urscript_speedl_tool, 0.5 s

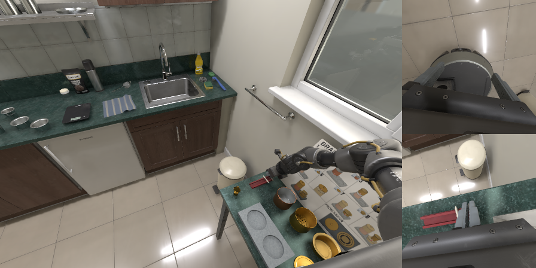R 383 795 510, -15 93 35, 92 0 38, 4. L -296 1099 -184, 0 99 11, 0 -11 99, 110. Base. Camera 1621, 0 69 72, 100 0 0

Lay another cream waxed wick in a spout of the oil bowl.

speedl(in_tool([-0.006, -0.003, -0.093, -0.03, 0.00, 0.06]), a=5) # right
rq_move(255) # right
speedl(in_tool([0.000, 0.000, 0.000, 0.00, 0.00, 0.00]), a=5) # left
rq_move(0) # left
set_base([0.000, 0.000, 0.000])
